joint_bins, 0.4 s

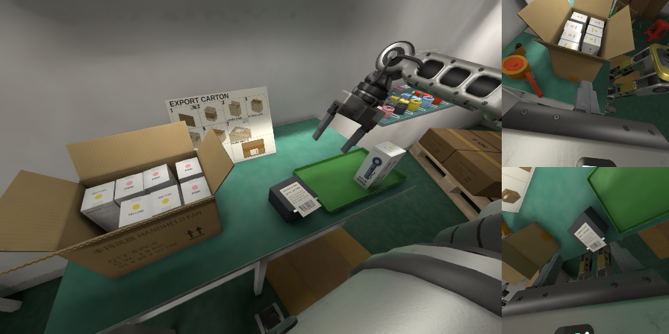R joints 100 90 -93 99 -65 90 38, 365 -407 245, 5 42 -90, -46 -80 -40, 90. L joints 68 77 -62 71 -42 96 -89, 424 396 275, 4 -82 -58, -100 -5 0, 0. Torso joints 424. Base. Head -26 44. Camera 114 -35 521, 65 -31 -69, -43 -90 0

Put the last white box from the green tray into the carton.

122 147 136 103 95 128 46 208 128 128 128 128 128 128 128 0 128 128 128 128 128 128
